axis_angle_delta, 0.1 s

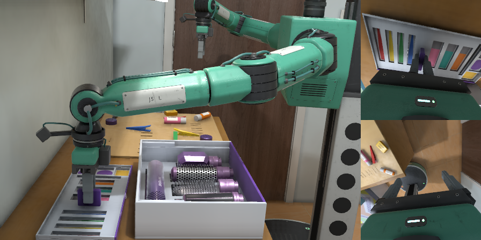R 458 -252 242, 0 0 -100, 0 -100 0, 110. L 618 737 35, 0 1 -100, 15 -99 -1, 12. Base. Camera 338 1508 448, 11 -95 -28, -99 -12 5

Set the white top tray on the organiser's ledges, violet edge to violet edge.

right position: 0.0 0.0 0.0; rotation: 0.98 0.17 0.06 0.1
left position: -0.1 0.0 0.4; rotation: 0.49 0.87 0.00 0.5; gripper: 0.0
base: 0.0 0.0 0.0
